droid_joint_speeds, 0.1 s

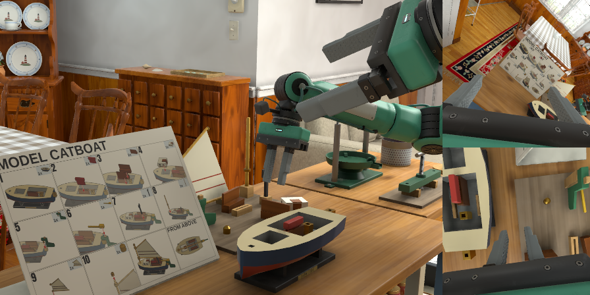R joints 30 50 -22 101 -109 93 -38, 581 -363 143, 14 30 -94, 90 -43 -1, 27. L joints 15 63 22 144 72 -75 -127, 466 318 450, 83 -36 -43, -17 -89 42, 110. Torso joints 731. Camera 450 995 527, 18 -96 -23, -98 -19 2

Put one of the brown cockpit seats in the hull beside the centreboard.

[0.40, -0.03, -0.20, -0.73, -0.11, 0.13, -0.61, 0.75, 0.04, 0.03, -0.01, -0.01, 0.02, 0.00, 0.02, 0.00, -0.011]
